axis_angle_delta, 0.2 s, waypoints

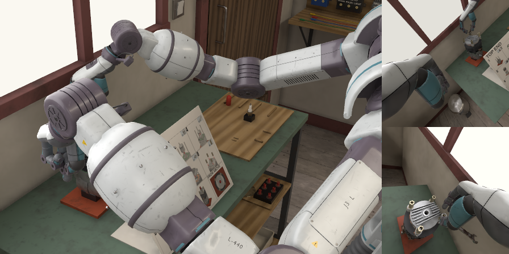R 869 29 293, 0 5 -100, 87 49 3, 25, tips 21 35 153, 30 81 154, 6 81 154. L 678 474 401, 0 0 -100, -87 50 0, 0, tips 29 -55 100, 26 -61 154, 8 -55 93. Base. Camera 178 1207 1038, 25 -82 -51, -95 -31 3

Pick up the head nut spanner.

right position: 0.0 0.0 -0.1; rotation: 0.71 0.32 0.62 2.1; gripper: 2.5; thumb: 0.0 0.0 0.0; index: 0.0 0.0 0.1; middle: 0.0 0.0 0.1
left position: 0.0 0.0 0.0; thumb: 0.0 0.0 0.0; index: 0.0 0.1 0.0; middle: 0.0 0.0 0.0
base: 0.0 0.0 0.0
